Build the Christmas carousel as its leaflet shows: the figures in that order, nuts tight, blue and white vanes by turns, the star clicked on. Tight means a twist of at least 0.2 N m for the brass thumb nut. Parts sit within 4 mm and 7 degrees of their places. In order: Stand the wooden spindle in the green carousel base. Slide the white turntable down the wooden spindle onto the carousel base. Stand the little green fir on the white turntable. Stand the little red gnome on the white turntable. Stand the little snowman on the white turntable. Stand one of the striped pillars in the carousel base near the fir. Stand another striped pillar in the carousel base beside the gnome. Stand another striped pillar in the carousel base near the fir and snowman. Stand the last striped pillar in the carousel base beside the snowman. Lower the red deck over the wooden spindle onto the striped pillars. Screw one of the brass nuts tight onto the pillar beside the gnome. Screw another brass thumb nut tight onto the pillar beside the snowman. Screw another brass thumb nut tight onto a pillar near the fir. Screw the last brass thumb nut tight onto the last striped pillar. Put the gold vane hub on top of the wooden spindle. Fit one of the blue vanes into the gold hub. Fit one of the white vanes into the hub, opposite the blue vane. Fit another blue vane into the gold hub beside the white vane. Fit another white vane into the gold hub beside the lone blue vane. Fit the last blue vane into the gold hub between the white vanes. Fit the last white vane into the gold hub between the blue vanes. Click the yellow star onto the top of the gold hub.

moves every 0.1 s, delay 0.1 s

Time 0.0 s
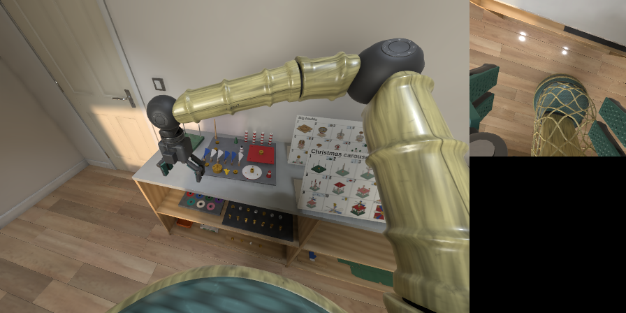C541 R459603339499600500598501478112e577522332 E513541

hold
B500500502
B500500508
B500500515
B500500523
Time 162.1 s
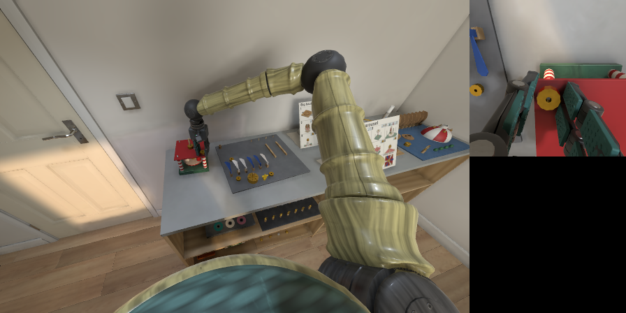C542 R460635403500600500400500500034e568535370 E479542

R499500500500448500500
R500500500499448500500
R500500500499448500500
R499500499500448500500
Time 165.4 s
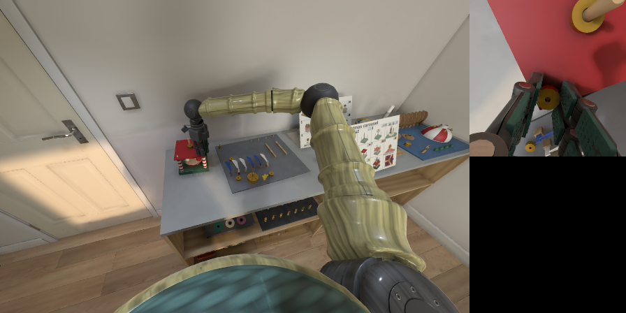C542 R460635403500600500552500586024e575557375 E479542

R500499500501547500500
R500499500501550500500
R500499500501550500500e500495499
R500499500501550500500
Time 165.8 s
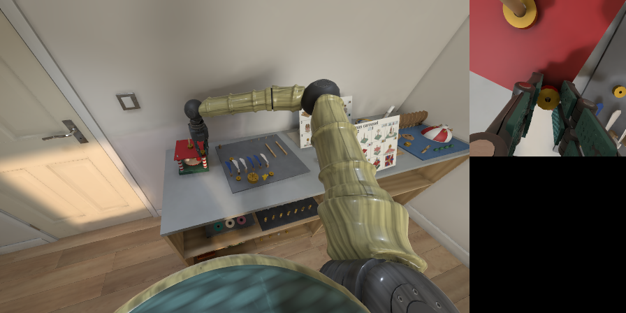C542 R460635403500600500595500531024e574554375 E479542

R500499500500550500500
R500499500500550500500
R500499500501550499500
R500499500501549499500
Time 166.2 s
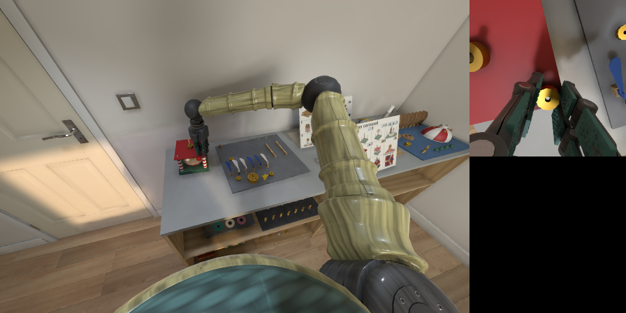C542 R460635403499600500590500457024e574551374 E479542

R500499500500549500500e499494499
R501499500500550500500
R501499500501551500500
R501499500501552499500
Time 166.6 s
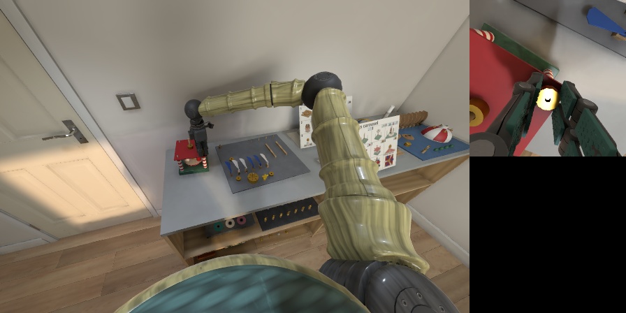C542 R460635403499600500536500407024e573548374 E479542

R501499500501552499500
R501499500501552500500e497491498
R501499499501552500500
R501499499500552499500
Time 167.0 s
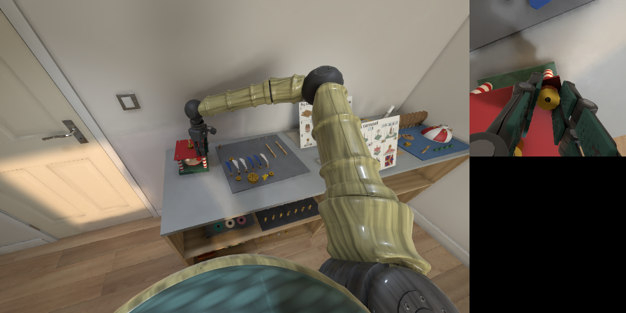C542 R460635403499600500459500409024e572544373 E479542

R501499499500552499500
R501499499501552499500
R501499499501552499500
R501499499500552499500
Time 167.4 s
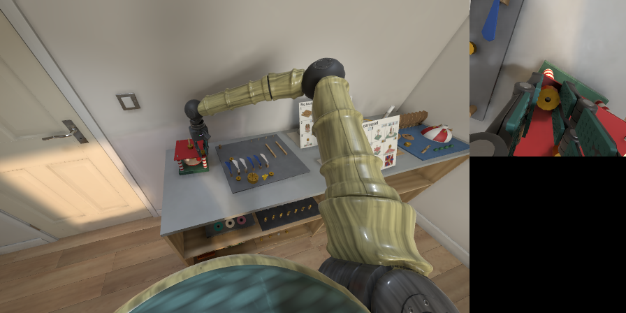C542 R460635403499600500406499465024e569539371 E479542

R501499499500552499500e494489497
R501499499500552499500
R501499499500552499500
R501499499501552499500
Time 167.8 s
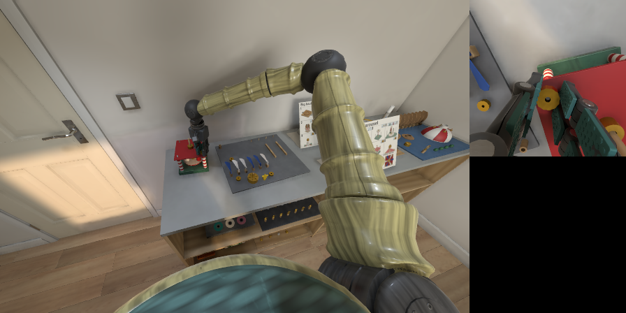C542 R460635403499600500410499543024e567534370 E479542

R500499499501553499500
R500499499500552499500
R500499499500550500500
R501499500500544500500
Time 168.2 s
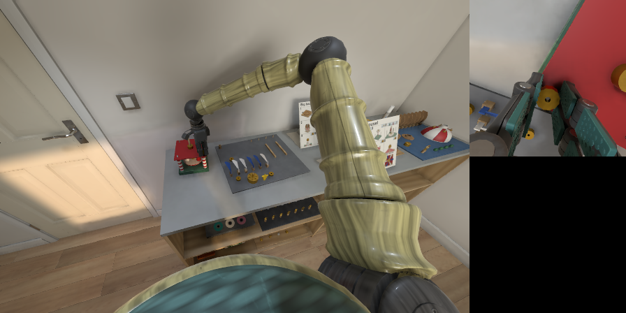C542 R460635403499600500467500594024e562526368 E479542

R500499500500534499510
R500499500500518499500
Re501500500
hold
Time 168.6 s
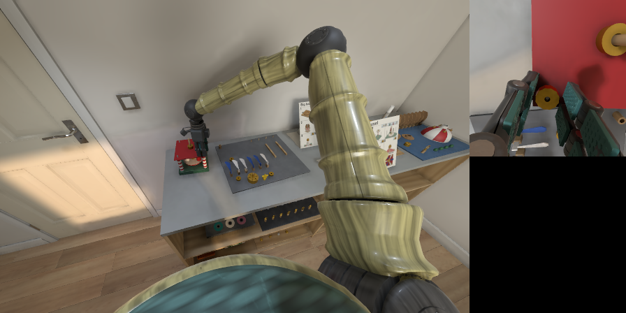C542 R460635404500600500507500600034e559521365 E479542

R500500499500496500500
R500500499500484500500
R500500500500470500500
R500500500500458500500
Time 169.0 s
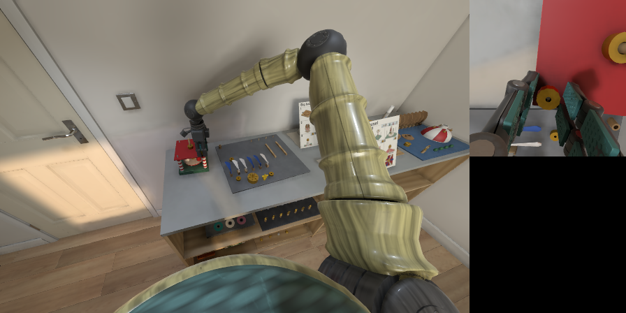C542 R460635403500600500490500600034e560523366 E479542

R500500500500451500500
R500500500500449500500
R499499500500448500500
R499500499499448500500
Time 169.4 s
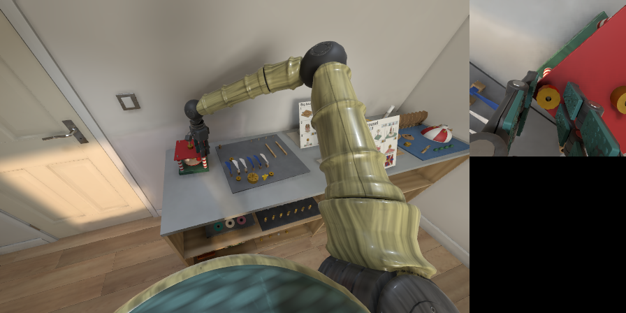C542 R460635404500600501426499567034e564529368 E479542

R500500499499448500500
R500500500500448500500e509517505
R500500500500448500500
R500500499499448500500
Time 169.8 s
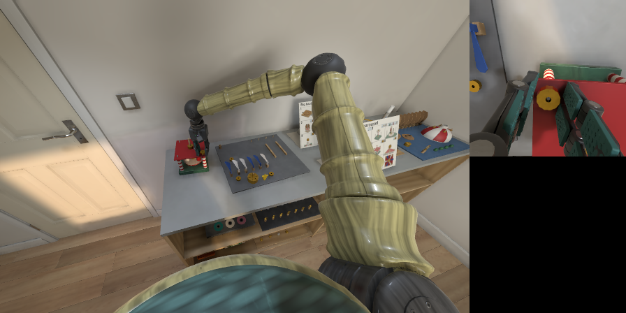C542 R460635403500600501400500494034e568535371 E479542

R499500500499448500500
R499500500500448500500
R500500499500448500500
R500500499500448500500
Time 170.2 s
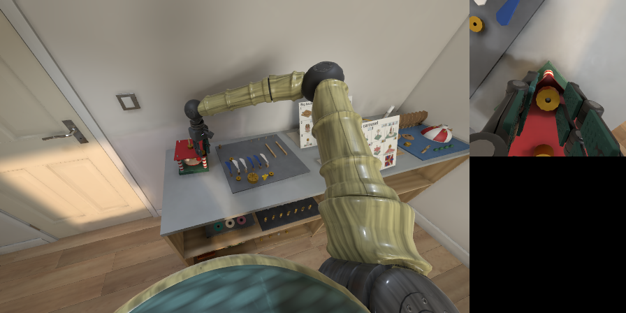C542 R460635403500600500434500425034e570541372 E479542

R500500500499448500500
R499500500499448500500
R499500500500448500500e504513503
R500500499500452500500
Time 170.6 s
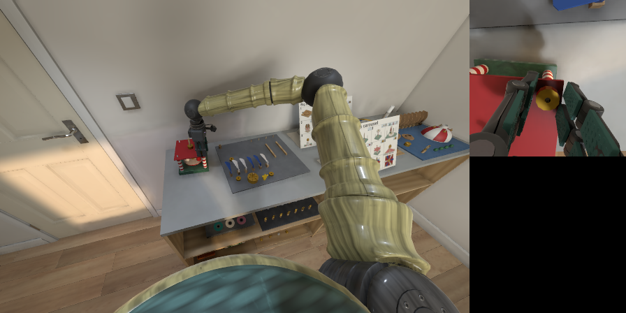C542 R460635403499600500508500400034e572545373 E479542

R500500500499460500500
R500499500500472500500
R500500499500487500500
hold
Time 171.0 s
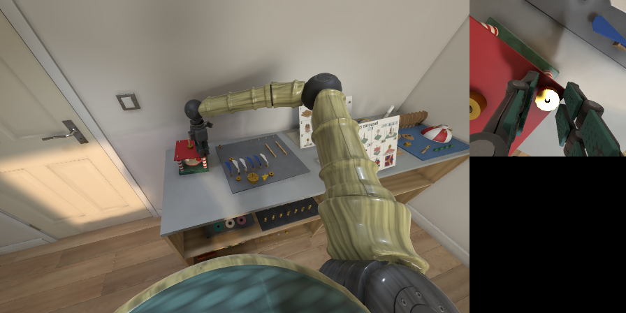C542 R460635403499600500557500418034e573549374 E479542

hold
R499500500500500500466
hold
hold
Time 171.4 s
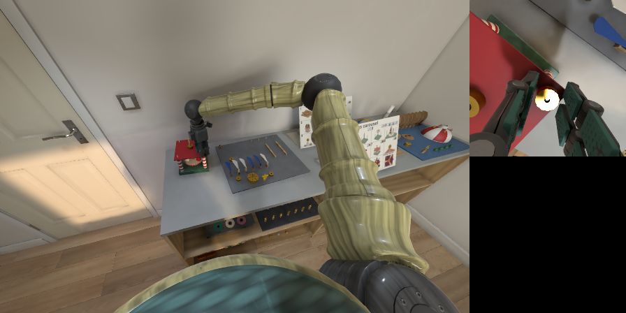C542 R460635403499600500557500418029e573549374 E479542

hold
hold
hold
R500500499500516500500
R500499499500532500500
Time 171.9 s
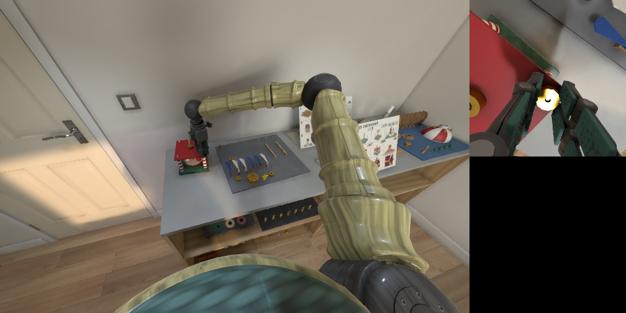C542 R460635403499600500549500413023e573549374 E479542

R500499499500542500500
R500499499501549500500
R500499499501552499500
R500499500500553500500e497492498
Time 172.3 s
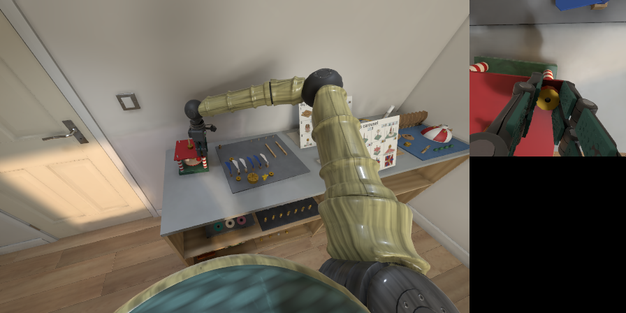C542 R460635403499600500491500400023e572546373 E479542

R500499500501553500500
R500499500501552500500
R500499500501552500500
R500499500501552500500
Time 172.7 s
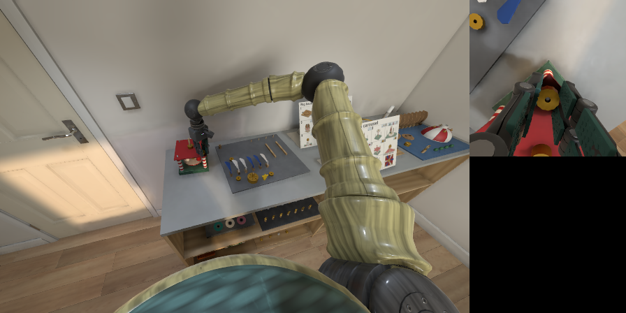C542 R460635403499600500423499437023e570541372 E479542

R500499500501552499500
R500499500501552499500e495489497
R500499500501553499500
R501499500501553499500
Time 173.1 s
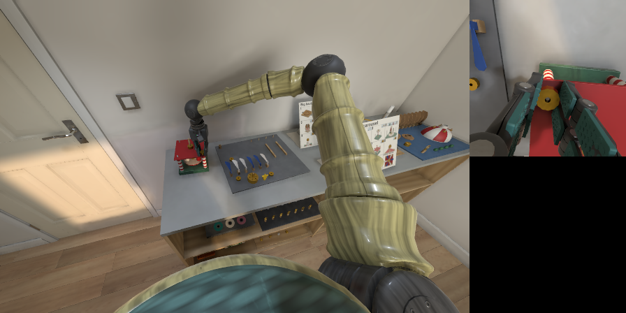C542 R460635403499600500401499511023e569536371 E479542

R501499500501552499500
R500499500501553499500
R501499500500552500500
R501499500500546500500
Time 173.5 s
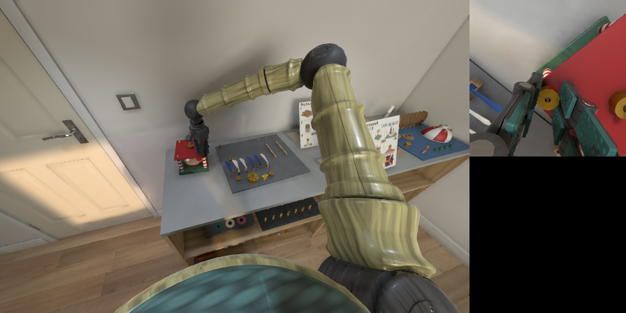C542 R460635403499600501436499577024e565530369 E479542

R501499500500536499500
R501499500500520499500
hold
hold
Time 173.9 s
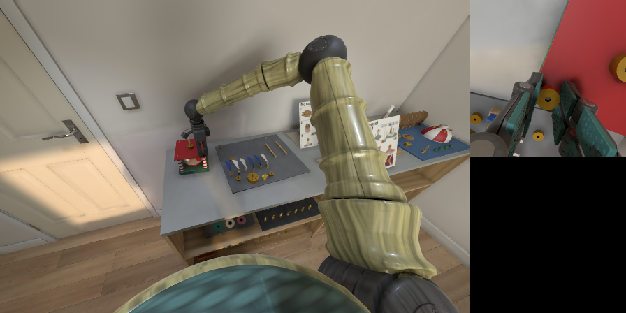C542 R460635403500600500472500596024e562526367 E479542

R500499500500501500512
hold
hold
hold
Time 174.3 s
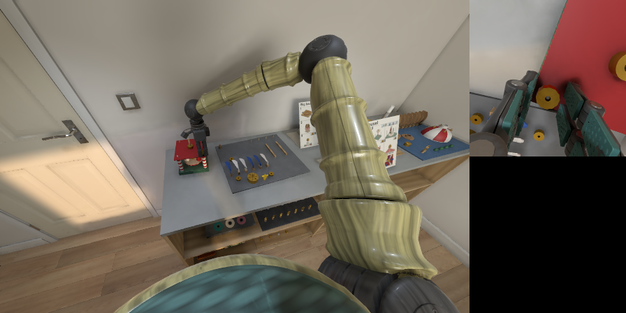C542 R460635403500600500473500596036e562525367 E479542

hold
R500499500
R500498499
R502487499500497500500
R506476499500493500504
R517477498500482500500
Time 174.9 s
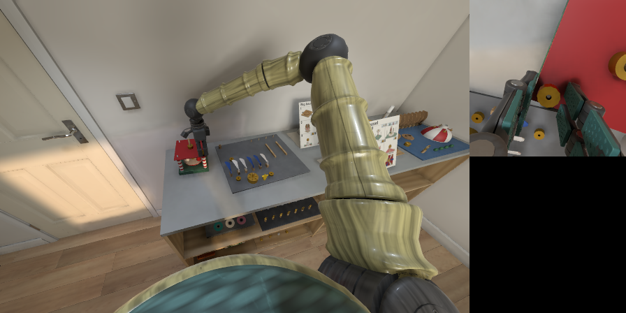C542 R460633403500600500471500596036e563524367 E479542

R529487496500469500500
R536498495500462500500
R537504495499461500500e541515498
R535507495499461499500e540517498
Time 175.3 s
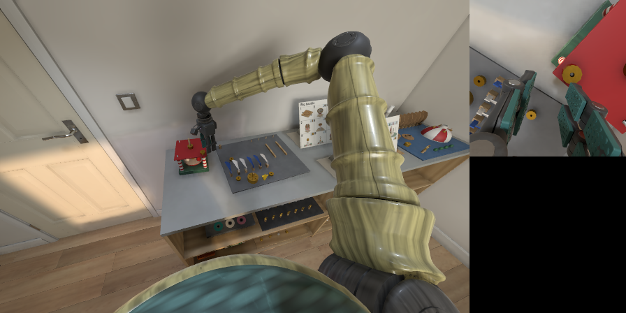C542 R471626402499600501435499576040e577524365 E479542

R535508495500461499500
R536509495500461500500
R536509495499462500500
R536509495499462499500
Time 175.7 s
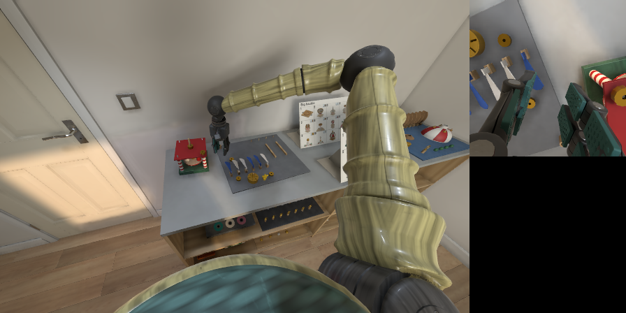C542 R489630400499600501402499519040e599533362 E479542

R535509496499461499500
R535509495499461500500
R536509495500461500500
R536509495500461500500e536518486
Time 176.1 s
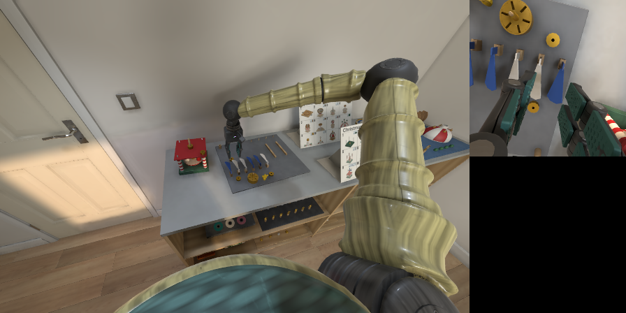C542 R505635398499600500408499461040e614539357 E479542

R535508495499461500500
R535509495499461499500
R535509495500461499500
R536509494500461500500
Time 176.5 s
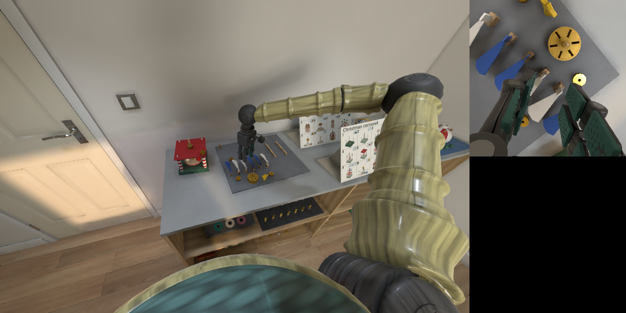C542 R519638396499600500440500420040e625545352 E479542

R536509495499461500500
R535509495499461500500
R534510495499462500500
R535511495500462499500e527519479
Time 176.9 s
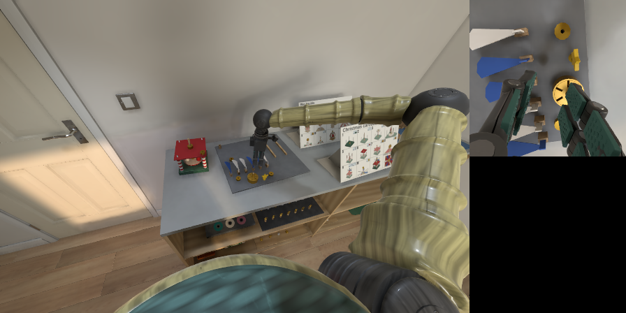C542 R535642394499600500495500400040e639551343 E479542

R534513495500463499500
R529517496500468500500
R522519497499475500500
R514516498500484499500
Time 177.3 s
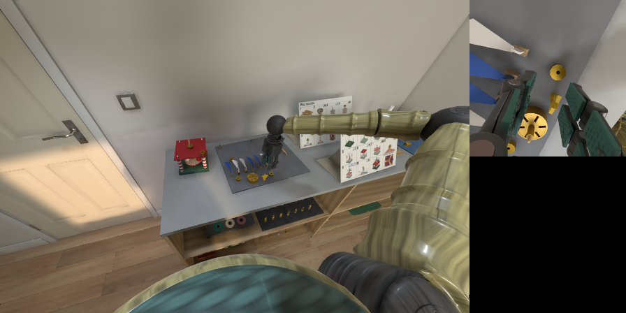C542 R550649392499600500547500412040e650559334 E479542

R506513498500493499500
R501508499500497500500
R500503500
hold
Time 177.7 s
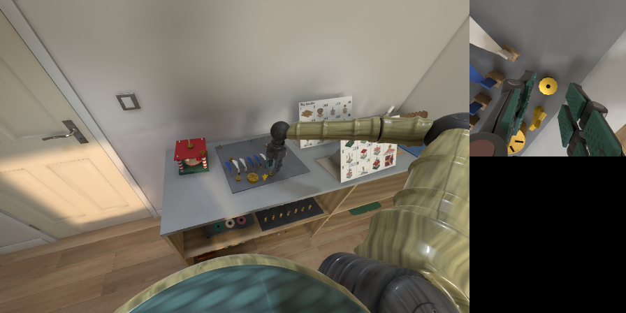C542 R554655392500600500561500420040e652562332 E479542

hold
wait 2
R499499500
R498499500
hold
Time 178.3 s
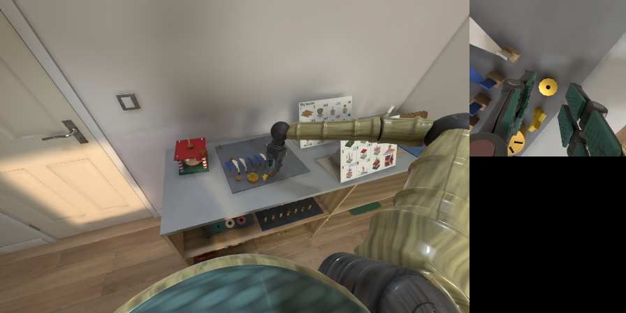C542 R554655392500600500561500420040e652562332 E479542

hold
hold
hold
Re502508499
Re504514498
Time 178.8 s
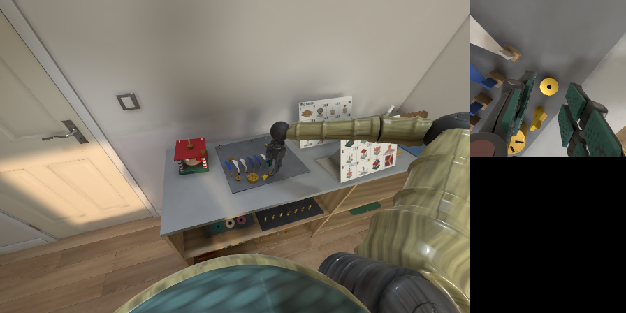C542 R553655392500600500561500420040e652562332 E479542

Re504515498
Re503511498
Re503511498
Re503512498
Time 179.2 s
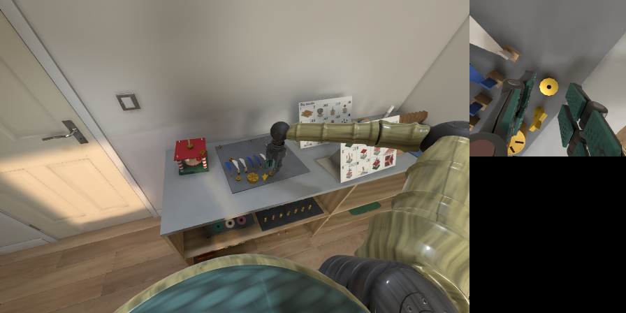C542 R554655392500600500561500420040e653567332 E479542

Re503511498
Re501511499
hold
hold
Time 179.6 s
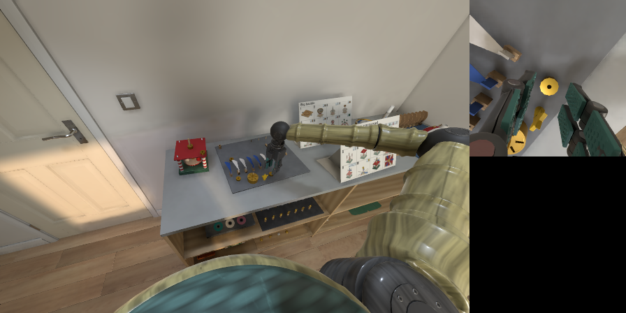C542 R554654392500600500561500420040e654572331 E479542

hold
hold
R500508499
R501516498
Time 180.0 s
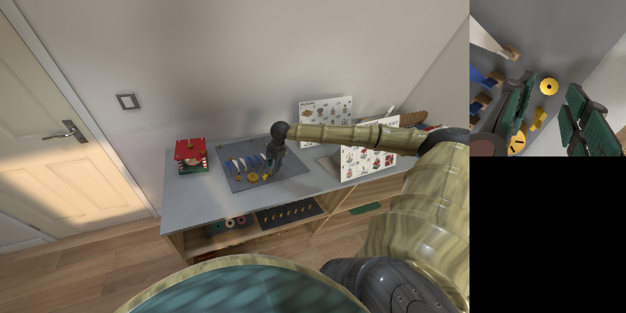C542 R554654392500600500561500420040e654572331 E479542

R501519499
R501518499500500499500
R500513499
R499508500e500505501
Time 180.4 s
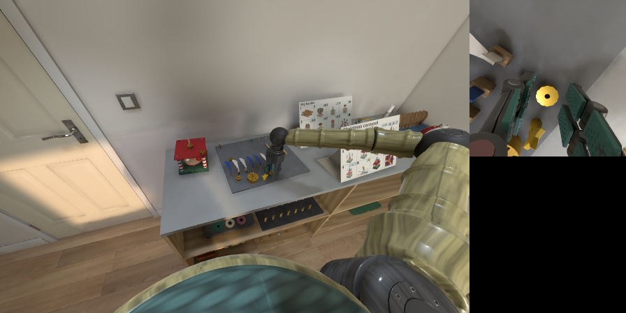C542 R554663391501600499561499420040e653573332 E479542

R499504500
R500501499500500500460
hold
hold
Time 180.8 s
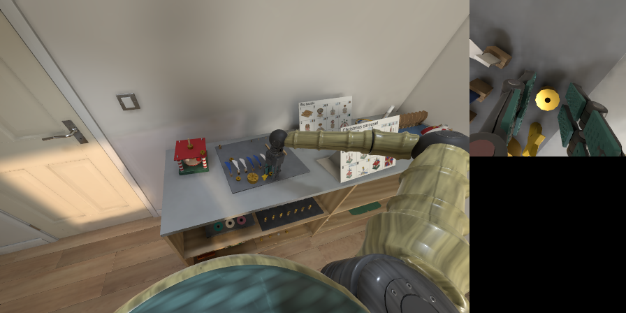C542 R554665391500600500561499420035e653575332 E479542

hold
R499500500
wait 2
R499499499
R499496499
